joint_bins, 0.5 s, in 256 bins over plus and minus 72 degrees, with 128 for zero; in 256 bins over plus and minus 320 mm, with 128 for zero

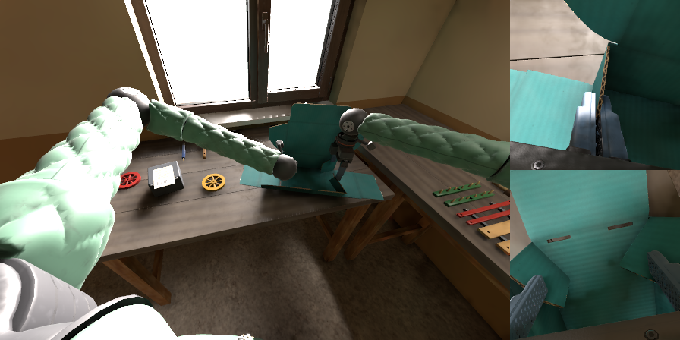R joints 84 38 -91 100 84 -86 -37, 789 -123 86, 0 0 -100, -99 -16 0, 100. L joints 89 36 -113 117 24 -80 -72, 788 99 51, 78 13 -61, 16 -99 0, 2. Torso joints 588. Base. Head 17 42. Camera 142 24 604, 70 22 -68, 29 -96 0

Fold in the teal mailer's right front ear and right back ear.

130 132 130 129 131 125 125 242 128 128 128 128 128 128 128 1 128 128 128 128 128 128
